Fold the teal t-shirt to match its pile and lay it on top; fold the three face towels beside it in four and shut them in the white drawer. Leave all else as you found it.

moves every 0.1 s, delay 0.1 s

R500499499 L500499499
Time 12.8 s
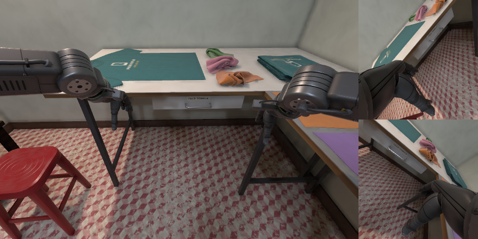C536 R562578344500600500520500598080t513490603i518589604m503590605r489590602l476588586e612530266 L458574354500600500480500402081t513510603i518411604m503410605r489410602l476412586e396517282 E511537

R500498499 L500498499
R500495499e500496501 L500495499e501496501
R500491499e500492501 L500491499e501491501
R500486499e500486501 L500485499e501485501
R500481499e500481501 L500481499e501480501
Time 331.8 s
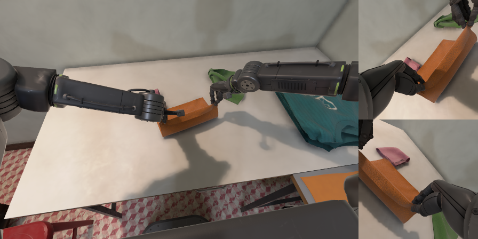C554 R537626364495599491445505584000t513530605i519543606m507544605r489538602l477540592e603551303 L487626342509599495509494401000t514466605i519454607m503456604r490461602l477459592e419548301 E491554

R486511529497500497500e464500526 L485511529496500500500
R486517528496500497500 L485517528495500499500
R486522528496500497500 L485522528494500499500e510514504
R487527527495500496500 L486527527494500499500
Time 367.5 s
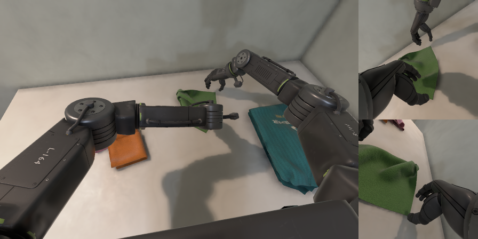C554 R543637394505599512407500536041t513512604i518567605m503566605r489567602l477568591e580576312 L528636345517599504522500402042t513488604i517433606m503433605r489433602l477431592e453576302 E491554

hold
hold
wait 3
R498498498 L497499499
hold
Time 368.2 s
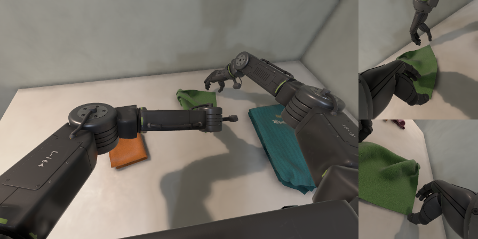C554 R543638394505599513407500537041t513512604i518567605m503566605r489567602l477568591e579577312 L528638346517598504522500402042t513488604i517433606m503433605r489433602l477431592e454579301 E491554

hold
hold
hold
R499503497 L500504499500499500500
R500508496 L500508498e503511495
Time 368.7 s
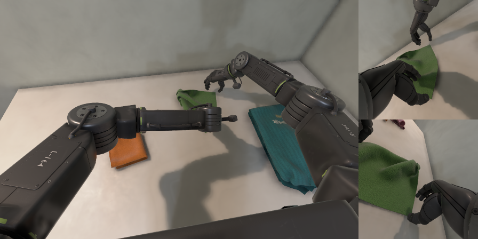C554 R542638394505599513407500537041t513512604i518567605m503566605r489567602l477568591e579577312 L528638346517598504522500402042t513488604i517433606m503433605r489433602l477431592e453579301 E491554

R500511496 L500511498e503515493
R500512497 L500512497e503516493
R500512497501499500500 L500513497e503515493
R500511497 L500512498500500500500e504513493
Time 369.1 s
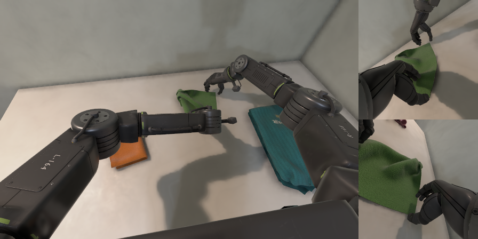C554 R542642393505599513407500537041t513512604i518567605m503566605r489567602l477568591e578578312 L528642345517598504523500403042t513488604i517433606m503433605r489433602l477431592e454583299 E491554

R500508497 L500508498e503509495
R499504497500500500500
hold
hold
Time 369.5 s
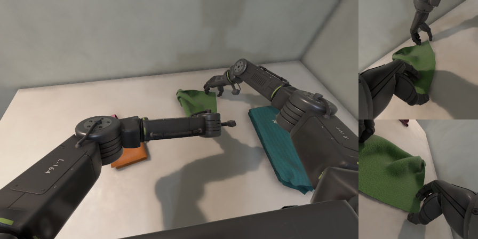C554 R543645393505599513407500536041t513512604i518567605m503566605r489567602l477568591e577580311 L529645345517598504523500403042t513488604i517433606m503433605r489433602l477431592e455586297 E491554

hold
L499500499
R500500499 L499501499
R500501499 L499502499
R499502499 L500502499
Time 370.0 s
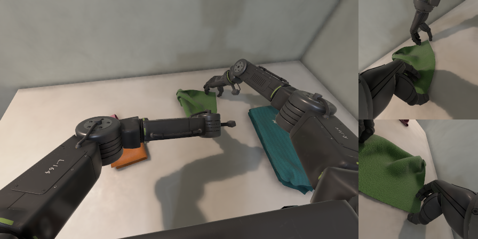C554 R543645393505599513407500536041t513512604i518567605m503566605r489567602l477568591e577580311 L528645345517598504523500403042t513488604i517433606m503433605r489433602l477431592e455586297 E491554

R499502498 L500502499
R499502498 L500502499
R500502498 L500502499
L500503499
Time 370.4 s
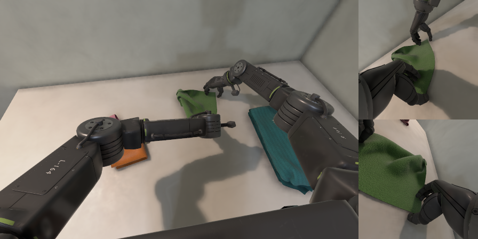C554 R543646393505599513407500536041t513512604i517567605m503566605r489567602l477568591e576581312 L529646345517599504523500403042t513488604i517433606m503433605r489433602l477431592e455587297 E491554

Lm500501500
R499501499
Lm500501501
hold
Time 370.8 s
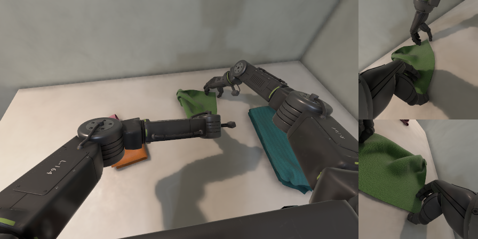C554 R543647393504599513407499536041t513512604i517567605m503566605r489567602l477568591e575581312 L529646345517599504523501403042t513488604i517433606m503433605r489433602l477431592e456587297 E491554

Ri501500501
Lr500500501
Rt500503500i501498500m500497500r500497500l500496500 Lt500497500i500503500m500503501r500503501l500501500
Rt500505500i500495500m500495500r500495500l500494500 Lt500495500i500505499m500505500r500505500l500504500
Rt500505500m500495500r500495500l500494500 Lt500495500i500506500m500505500r500505500
Rt500504500i500495500m500495500r500494500l500494500 Lt500496500i500505500m500505500r500505500l500504500
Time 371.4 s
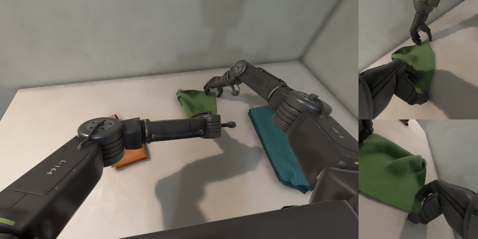C554 R543647394504599513407499536037t513514604i518566605m503564605r489564602l477565591e575581312 L529646346516599505523501403038t513486604i517436605m503435605r489435602l477433592e456587297 E491554

Rt500504500i500494500m500495500r500494500l500494500 Lt500496500i500504500m500504500r500505500l500504500
Rt500504500i500494500m500495500r500494500l500495500 Li500505500m500504501r500505500
Rt500504500i500494500m500495500r500494500l500495500 Lt500496500i500505500m500504501r500505500l500504500
Rt500504500i500494500m500495500r500494500l500495500 Lt500496500i500505500m500504500r500505500l500504500
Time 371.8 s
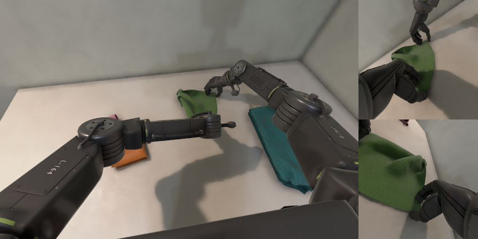C554 R543646393504599513407499536027t513519604i517561606m503558605r489557602l477558592e575581312 L529646346517599504522501403028t513481604i517442605m504440605r490441602l477438592e456587297 E491554

R500502498t500504500i500494500m500495500r500494500l500495500 L499503499t500496500i500505500m500504500r500505500l500504500
Rt500504500i500493500m500495500r500494500l500495500 Lt500496500i500505500m500504500r500505500l499504500
Rt500504500i501493500m500495500r500494500l500495500 L499502499t500496500i500505500m500503501r500505500l499505500
Rt500505500i501493499m500495500r500494500l500495500 Lt499496500i500506500m500503501r500504500l500505500
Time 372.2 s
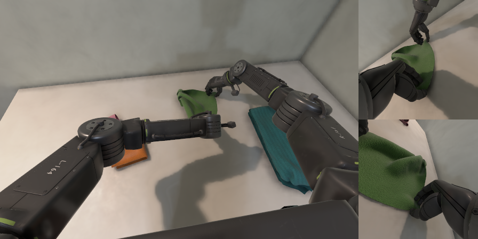C554 R543646393504599513407499536017t513524605i517555606m503551605r489550603l477552592e575581312 L529647346517599504522501403017t513477604i517448605m504446604r490447602l477443592e456587297 E491554

Rt499505500i500493499m500495500r500494500l500495500 Lt499496500i500506500m500503501r500504500l500506500
Rt499505500i500493500m500495500r500494499l500495500 Lt500496500i500506500m500504501r500504500l500506500
Rt500506500i500499500m500495500r500494499l500495500 Lt500495500i500506499m500503501r500504500l500506500
Rt501506500m500495500l500495500 Lt500495500i500507498m500504501r500504500l500506500
